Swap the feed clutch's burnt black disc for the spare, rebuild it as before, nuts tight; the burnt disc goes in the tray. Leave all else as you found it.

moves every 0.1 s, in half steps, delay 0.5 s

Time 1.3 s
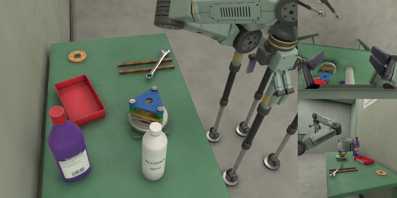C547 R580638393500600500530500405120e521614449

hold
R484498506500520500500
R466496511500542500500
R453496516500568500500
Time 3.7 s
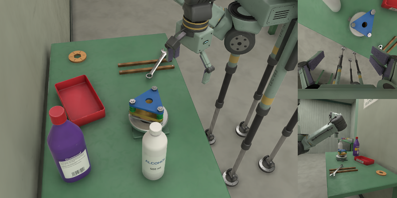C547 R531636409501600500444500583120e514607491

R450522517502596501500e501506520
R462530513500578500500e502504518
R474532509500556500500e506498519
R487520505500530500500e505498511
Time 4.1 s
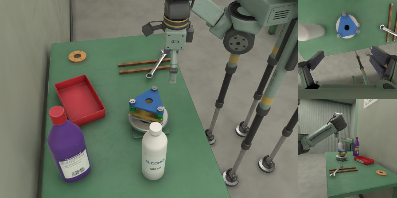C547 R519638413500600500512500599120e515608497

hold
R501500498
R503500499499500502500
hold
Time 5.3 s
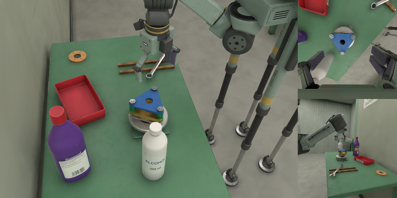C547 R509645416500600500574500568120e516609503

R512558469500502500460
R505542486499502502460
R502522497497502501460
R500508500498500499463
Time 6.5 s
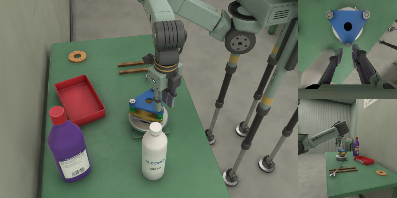C547 R515662399500600500576500565027e509616488

R498524503
R500518500
R500512500
R500506500
hold
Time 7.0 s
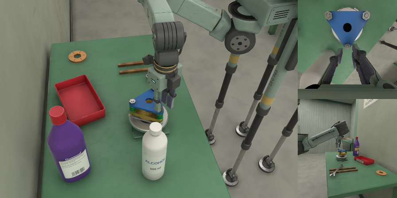C547 R515664401500600500576500564027e509617489

hold
hold
hold
hold
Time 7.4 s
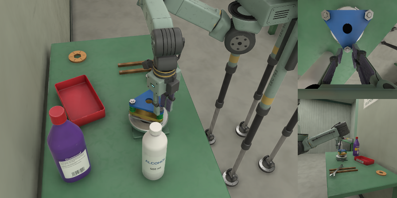C547 R515668401500600500576500564027e508618490

hold
hold
hold
R500500500500500500473
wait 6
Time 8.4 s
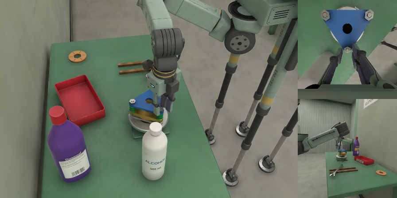C547 R515668401500600500577500564026e508618490

hold
R500500500500498500500
R499498502500494500500
R499496502500488500500
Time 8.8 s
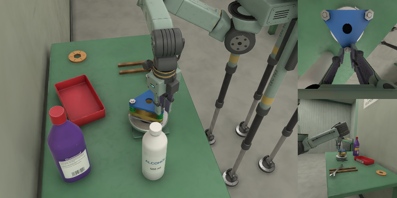C547 R515668401500600500577500564017e508618490

R499496502499482502500
R499496502499474502500
R499496502500468500500
R501498503500462500500
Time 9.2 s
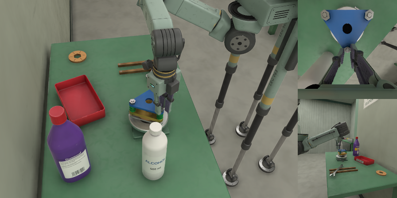C547 R515668401500600500576500565017e508618490

R501498503500456500500
R501498503499462502500
R499498502499478502500
hold
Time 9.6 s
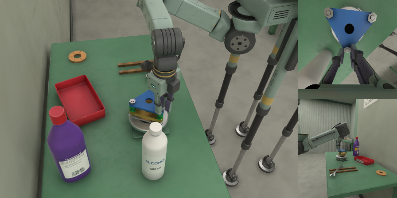C547 R515668401500600500568500573017e508619490

hold
R499498502500472500500e494516498
R499496504500444500500
R499496504500416500500
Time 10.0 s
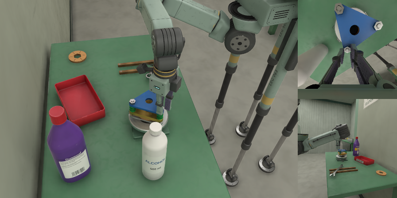C547 R515668401500600500549500587017e507622490

R498496506500398500500
R498496506500390500500e496512502
R498496506499390502500
R495496507499390502500e503494507
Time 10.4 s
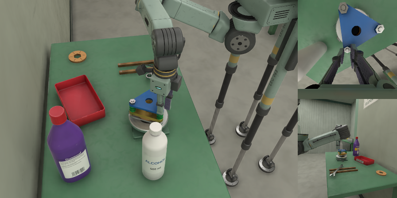C547 R515668401500600500537500593017e506623490

R495496507500390500500e501498506
R495496504500392500500e505486506
R495496504500390500500
R493496503500390500500e501498503
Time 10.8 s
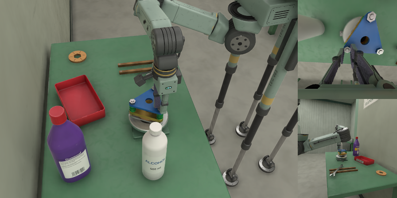C547 R515668402500600500467500594017e504628489

R493496503500390500500e500500500
R493496500500390500500e500500500
R493496500500390500500e500500500
R494496498500390500500e500498500
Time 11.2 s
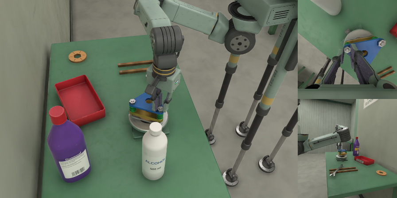C547 R514668403500600500410500543017e505628490

R494496498500390500500e503490499
R495496497500392500500
R497496498500392500500e502494497
R497496498500390500500e501498496
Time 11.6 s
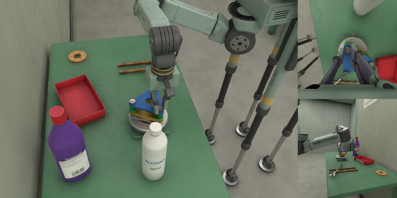C547 R513668403500600500406500466017e504629490

R498496496500390500500e502494497
R498496496500392500500e501498496
R499496497500392500500e498504496
R499496497500392500500e501496498
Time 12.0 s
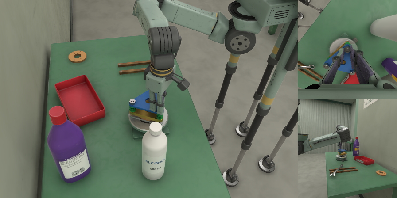C547 R513668402500600500458500409017e504629490

R501496498500390500500
R501496498500390500500e496510495
R503496499500392500500e501496498
R503496499500408500500
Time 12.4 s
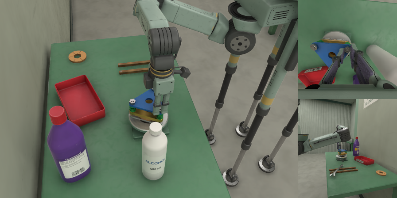C547 R513668401500600500534500406017e505628489

R502496501500430500500
R500496500500458500500
hold
hold
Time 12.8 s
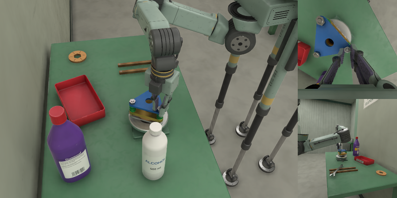C547 R513668401500600500591500458017e504630488

hold
R497498501500506500510
R497498501500516500500
R497498501500534500500
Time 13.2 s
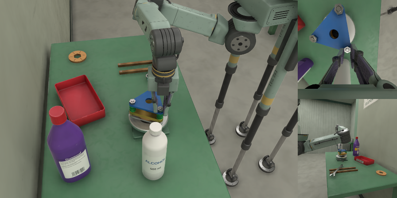C547 R514668401500600500600500500017e503631487

R499500502500554500500e507476507
R497500501500580500500
R496500502500598500500
R495500504500610500500
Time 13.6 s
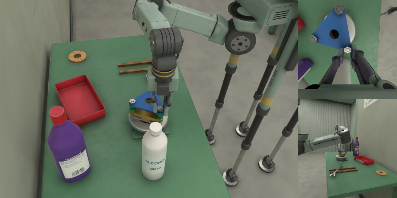C547 R514668401500600500600500498021e503631487

R497498505500610500500
R499498504500612500500e512474511
R499500504500608500500e506488509
R498502506500608500500e501500506
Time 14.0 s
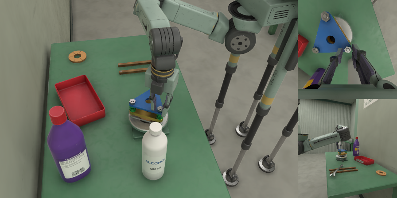C547 R513668401500600500589500454027e505627488

R499500504500610500500e501500506
R502500504500610500500e501502506
R502500504500612500500e501498506
R502500504500610500500e499502504
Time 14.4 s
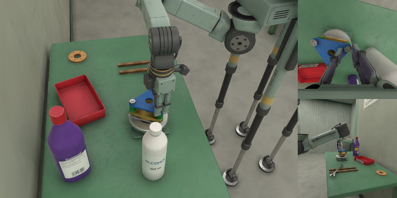C547 R513667402500600500528500404027e508620491

R503498502500610500500e501498506
R505500503500608500500e501500503
R505500503500610500500e501498503
R504500501500612500500e497508498
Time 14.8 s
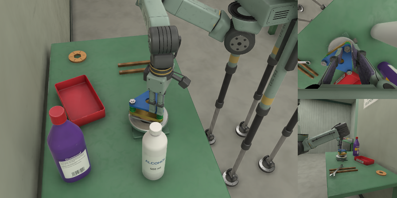C547 R513668403500600500451500413027e508620492

R504500498500612500500e501498498
R504500498500610500500e499502497
R506498499502612501500e503494499
R505500496500610500500e498502496
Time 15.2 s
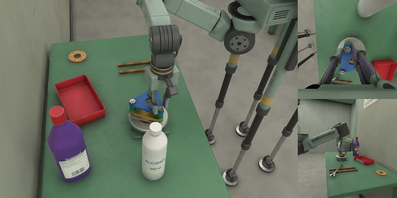C547 R513668403500600500404500473027e508619493

R503500495500612500500e502494497
R503500495500610500500e499502494
R501500496502612501500e499502494
R501500496500610500500e496506492
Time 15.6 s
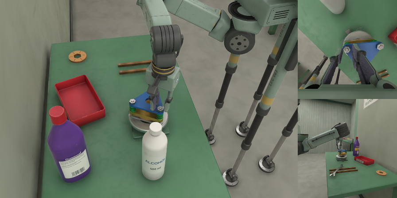C547 R514668403500600500414500550027e508620493

R499500494500608500500e501496496
R499500494500592500500e496506495
R499500497500572500500e498506496
R498500499500542500500
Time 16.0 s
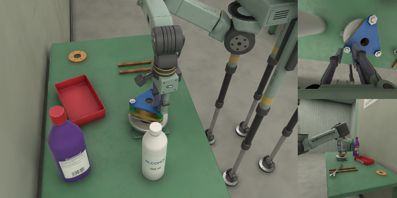C547 R515667402500600500476500597027e508619492

hold
hold
hold
R500500500500494500486
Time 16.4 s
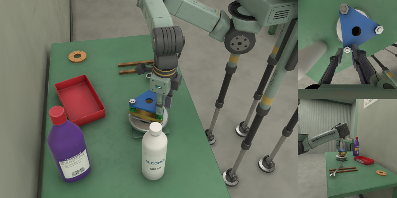C547 R515668401500600500546500589027e508620491

R502500501500484500500
R502500501500466500500
R501500503500448500500
R502500504500422500500
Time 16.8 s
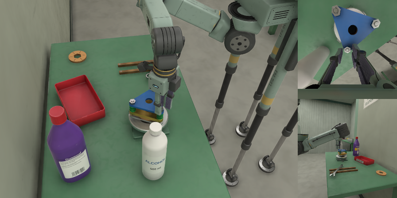C547 R515667401500600500557500582027e508620490

R501500506500402500500
R501500506500390500500
R498498506500390500500e494514501
R498498506500390500500
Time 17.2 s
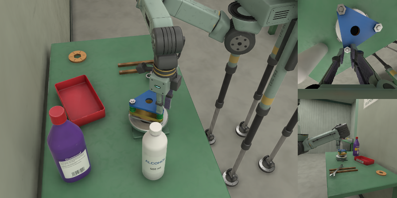C547 R515667401500600500541500591018e507621490

R498498506500390500500e501498506
R497498505500392500500e501500503
R497498505500388500500e505488503
R495498504502388501500
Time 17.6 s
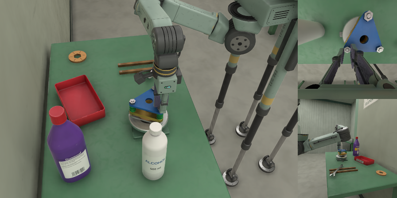C547 R515667402500600500473500596017e505627490

R495496504502392501500e503490502
R493496503500392500500e502496501
R493496503500390500500e503492502
R493496500500388500500e499502497
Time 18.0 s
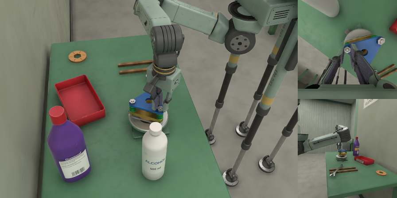C547 R514667403500600499412500548017e504628490

R493496500502390501500e497506493
R494496498502392501500e501496496
R494496498500388500500e502494497
R495496497500390500500e504488498
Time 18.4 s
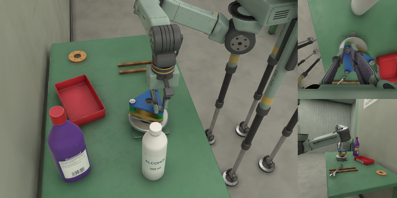C547 R514667403500600499404500471017e505628491

R497496498500392500500
R498496496499388502500e502492497
R498496496499390502500
R499496497499392502500e502494497
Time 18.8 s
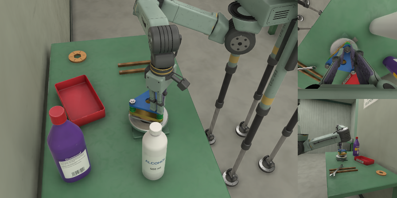C547 R513667402500600500454500411017e504628490

R499496497500388500500e501496496
R501496498500390500500
R501496498500394500500
R501496498500408500500e494518491
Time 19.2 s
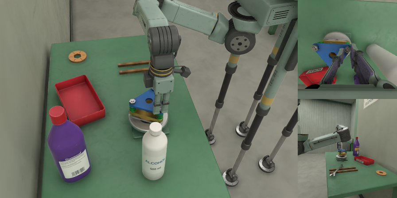C547 R513667402500600500531500405017e504628489

R501496498500428500500e503488502
R500496500500460500500
hold
hold
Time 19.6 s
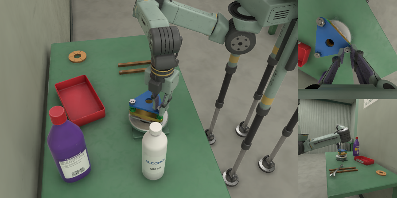C547 R513667401500600500590500456017e504629488

hold
R498496499499506502510
R498496499499516502509
R497498501500534500500e507480505
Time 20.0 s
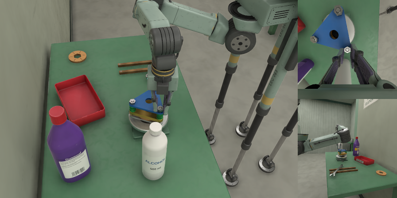C547 R514667401500600500600500498017e504630487

R497500501500554500500
R496500502500580500500
R496500502500598500500
R495500504500608500500
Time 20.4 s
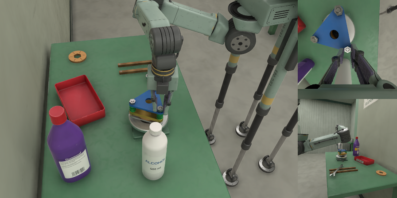C547 R514667401500600500600500495022e504630487

R498500503500610500500
R498502503500612500500e507486507
R499500504500612500500e503496507
R498502506500612500500e498506506
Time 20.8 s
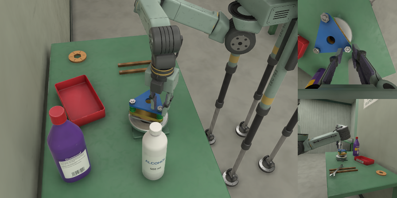C547 R513667401500600500587500451026e505625489

R500500507500612500500e503498507
R501500506500610500500e499502504
R502500504500612500500e502496504
R503502502500610500500e499502504
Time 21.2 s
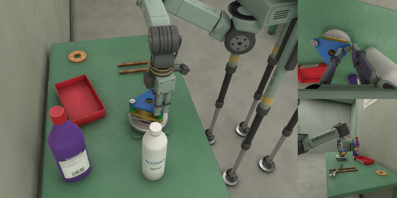C547 R512667402500600500527500404026e508619491

R505502503500612500500e497508501
R505500503500612500500e499504502
R504500501500612500500e499502502
R504500501500610500500e502496501
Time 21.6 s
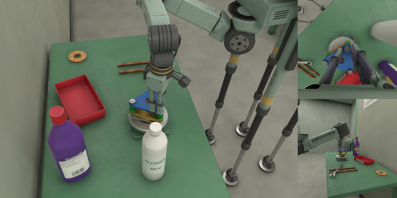C547 R512667403500600500449500414026e508619492

R506500499500612500500e500500500
R506500499500612500500e502496497
R505500496500614500500e501500496
R502500497500612500500e501496496
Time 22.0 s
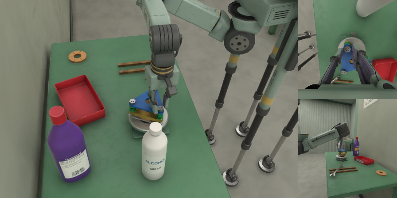C547 R513667403500600500403500476026e508620493

R502500497500610500500e495508494
R503500495500612500500e500498493
R502502494500612500500e498504492
R501500496500612500500e503494495
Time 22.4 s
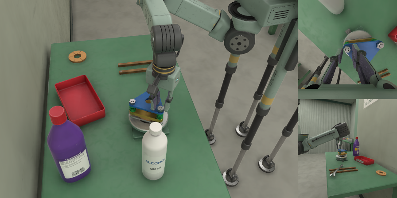C547 R514667403500600500416500554026e508619493

R499500494500608500500e497504493
R498498496500592500500e499500494
R498500496500572500500
R498500499500542500500
